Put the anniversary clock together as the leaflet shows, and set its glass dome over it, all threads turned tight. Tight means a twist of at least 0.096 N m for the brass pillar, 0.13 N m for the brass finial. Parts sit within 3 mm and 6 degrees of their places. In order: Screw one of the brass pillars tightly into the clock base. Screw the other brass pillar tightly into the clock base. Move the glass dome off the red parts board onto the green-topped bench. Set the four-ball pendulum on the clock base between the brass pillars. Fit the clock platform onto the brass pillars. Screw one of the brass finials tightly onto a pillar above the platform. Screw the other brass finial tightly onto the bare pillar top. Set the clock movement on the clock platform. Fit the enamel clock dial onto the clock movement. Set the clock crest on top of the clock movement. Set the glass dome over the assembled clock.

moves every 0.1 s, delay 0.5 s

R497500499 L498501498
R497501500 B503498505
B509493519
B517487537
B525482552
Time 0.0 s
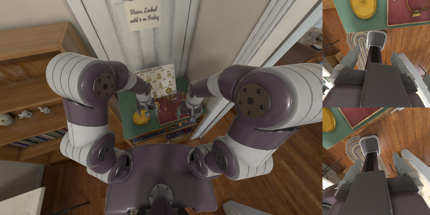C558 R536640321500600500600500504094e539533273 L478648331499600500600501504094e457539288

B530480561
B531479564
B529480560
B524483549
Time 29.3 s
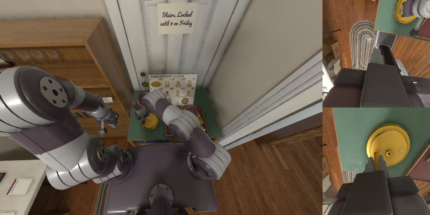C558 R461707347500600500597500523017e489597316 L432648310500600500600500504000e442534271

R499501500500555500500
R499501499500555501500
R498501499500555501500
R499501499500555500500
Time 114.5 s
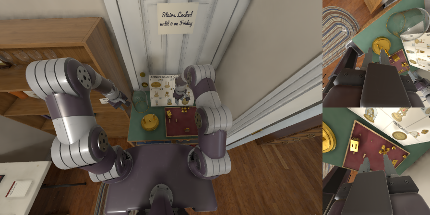C559 R537682377507600502579493561042e534572326 L437654343505599513570487571023e440544292

R498511499 L492495464497523504500
R498504499 L493497474497516503500
L495499486498508502500
hold
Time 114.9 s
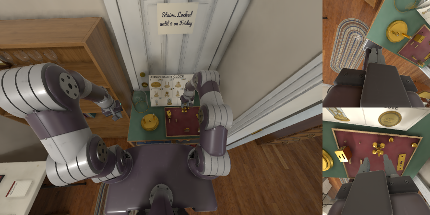C559 R549698376500600499596500528042e545585332 L434650322504600504596495528005e441538276

L497501499499501500500
hold
hold
hold
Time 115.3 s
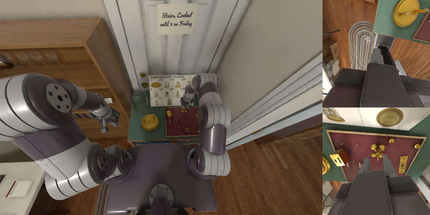C559 R549702376500600500596500529039e545588333 L433648311500600501600500504000e444537269

hold
hold
R499500498
R500500498
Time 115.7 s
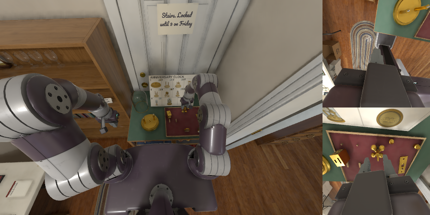C559 R549702376500600500596500529039e545588333 L433648311500600500600500503000e444537269

hold
hold
hold
R500505501500501500489
R501510502500501500486
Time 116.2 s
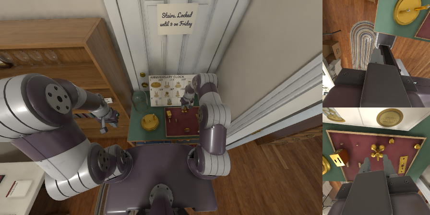C559 R549702376500600500596500529039e545588333 L433648311500600500600500503000e443537269

R501515501
R500517500500500499500
R499515499
R498509498
R499504498
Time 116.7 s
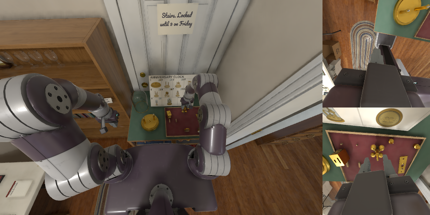C559 R550702377500600500596500528039e546589333 L433648311500600500600500504000e444537269

hold
hold
R498500499500500500481
hold
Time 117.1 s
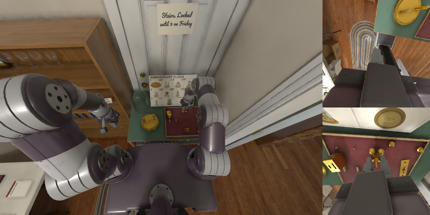C559 R550710377500600499596500528025e546595335 L433648311500600500600500504000e443537269

hold
R499500498
hold
hold
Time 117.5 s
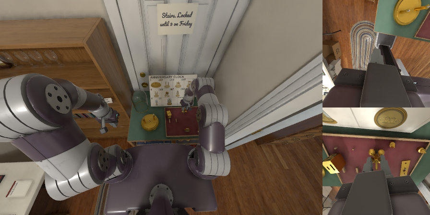C559 R550710377500600500596500528025e546596335 L433648311500600500600500504000e444537269

R499491498
R497480498
R489468496500498500500
R478462491500497500500
R462466486500495500500
R449475482500493500500
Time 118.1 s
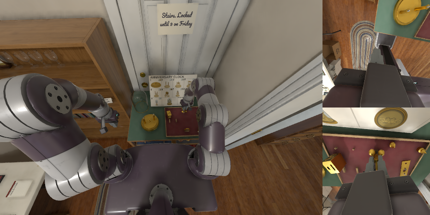C559 R550710377500600500596500528013e546595335 L433648311500600500600500504000e444537269

R443480481499492500500 L497501499
R442481481499492500500
R443481480499492500500
R443481480500492500500
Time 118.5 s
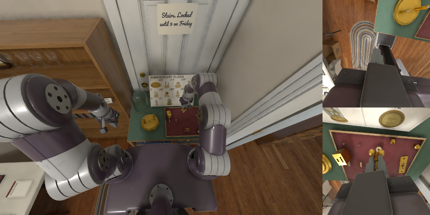C559 R544696375500600500595500531013e540581330 L433648310500600500600500504000e443537269

R442481480500492501500
R442482480499492501500
R442482480499492501500
R442483480500492500500
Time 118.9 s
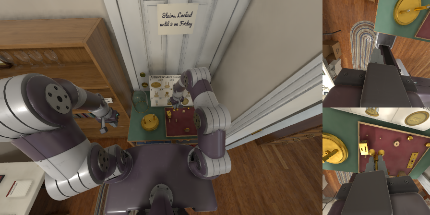C559 R521687367501600500591499542013e526573324 L433648311500600500600500504000e444537269

R442488480500492500500
R446497482500492501500
R459515486500494501500
R474533491
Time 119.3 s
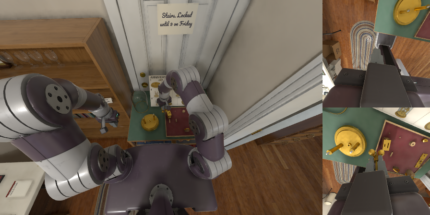C559 R501680360501600500586499551013e516569318 L433648311500600500600500504000e444537269

R487542495
R494543498
R498535498
R499524499
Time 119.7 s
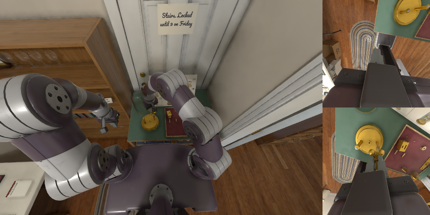C559 R478675351501600500580499560013e504569311 L433648311500600500600500504000e444537269

R498513499
hold
hold
hold
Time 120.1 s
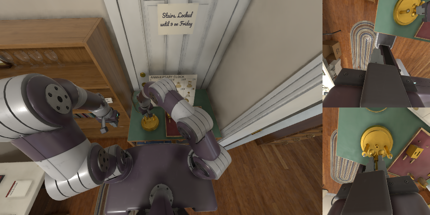C559 R471691349501600500578500562013e498581314 L433648311500600500600500504000e444537269

hold
hold
hold
hold
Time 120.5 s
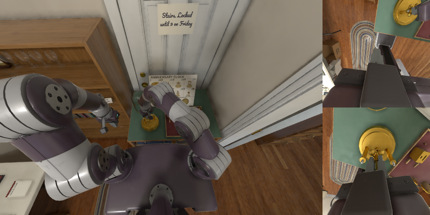C559 R471697349500600500578500562013e496586315 L433648311500600500600500504000e444537269

hold
hold
hold
R499501500
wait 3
R499501499
R500503499500501500500
R501505500500502500500
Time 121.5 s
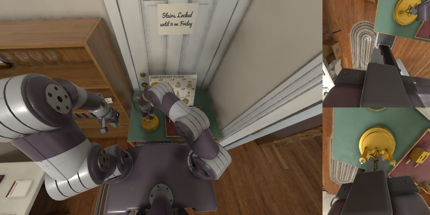C559 R471698349500600500578500562013e496586315 L433648311500600500600500504000e444537269

R501506501500502500500
R500506500
R499505500500501500500
R499505499
R499505499
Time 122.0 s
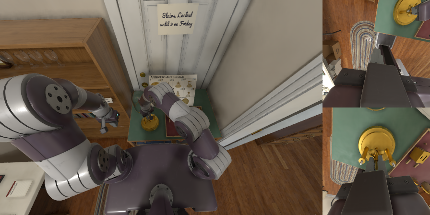C559 R472698349500600500579500561013e496586316 L433648311500600500600500504000e444537269

R499506499
R499506499
R499506499
R499505499
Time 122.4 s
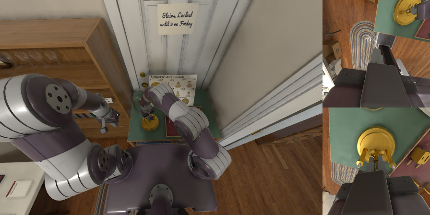C559 R472701350500600500580500560013e497589317 L433648311500600500600500504000e444537269

R499505499
R499506499
R499506499
R499500499 L498501498
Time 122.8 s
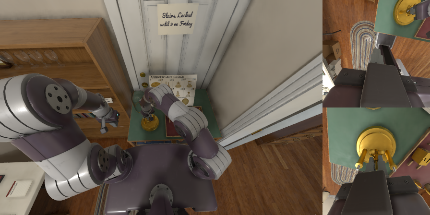C559 R472703350500600500580500560013e496590317 L433648311500600500600500504000e444537269

hold
hold
hold
hold
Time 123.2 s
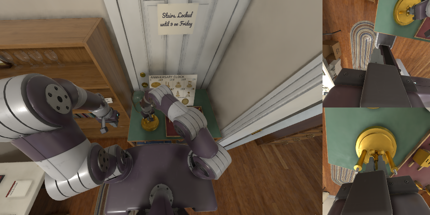C559 R472705350500600500580500560014e496592317 L433648311500600500600500504000e444537269

hold
R499501499500500500512
hold
hold
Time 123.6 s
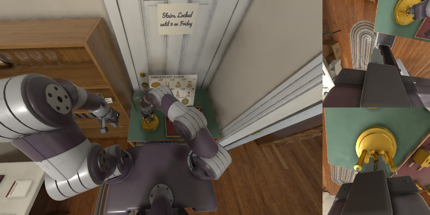C559 R472705350500600500580500560014e496592317 L433648311500600500600500504000e444537269

hold
hold
hold
R499491499
R499480499
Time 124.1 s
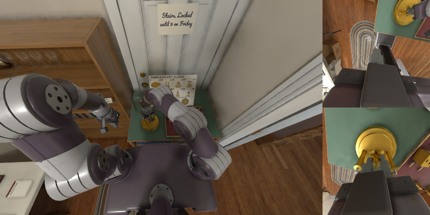C559 R472705350500600500580500560026e496592317 L433648311500600500600500504000e444537269

R499466499
R503456500500501499503
R519458502500502499500
R536470504500504499504
R549491505500505500500
R555509506499506500504
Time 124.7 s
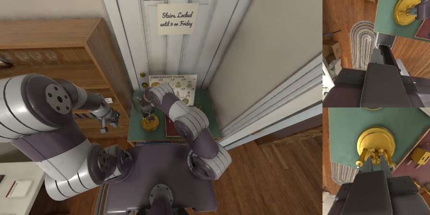C559 R472699350500600500580500560026e497588317 L433648311500600500600500504000e444537269

R557518506499506499500
R557520506500506499504
R557520505500506499500
R558520505500506498504
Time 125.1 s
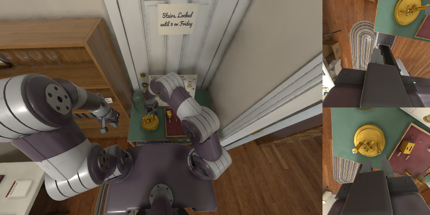C558 R486684352499600501583500556033e508572315 L433648311500600500600500504000e444537269

R558520505501506498500
R558521506501506499503
R557520506501506499500
R557520506500506499504
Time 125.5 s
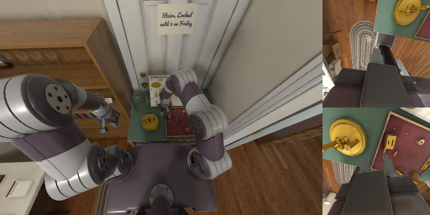C559 R511692356499600500588501548041e521574321 L433648311500600500600500503000e444537269

R557520505500506499500
R558520505501506499504
R558520506501506498500
R557520506500506498503
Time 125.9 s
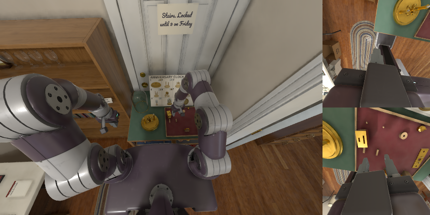C559 R532699359499600500591501541048e532578326 L433648311500600500600500504000e444537269

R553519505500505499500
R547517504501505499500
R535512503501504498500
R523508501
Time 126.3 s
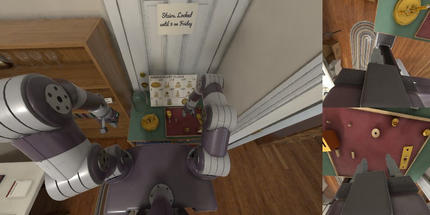C559 R560709363499600500595501532056e553588330 L433648311500600500600500504000e444537269

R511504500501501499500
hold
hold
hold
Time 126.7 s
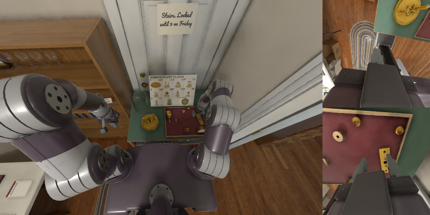C559 R579716366499600500597501526059e566597330 L433648311500600500600500504000e443537269

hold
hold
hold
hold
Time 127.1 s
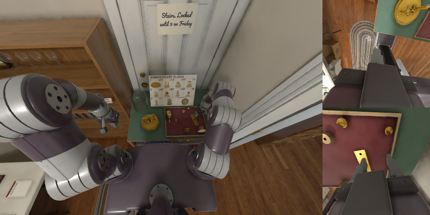C559 R583717366500600501597500525059e568599330 L433648311500600500600500504000e443537269

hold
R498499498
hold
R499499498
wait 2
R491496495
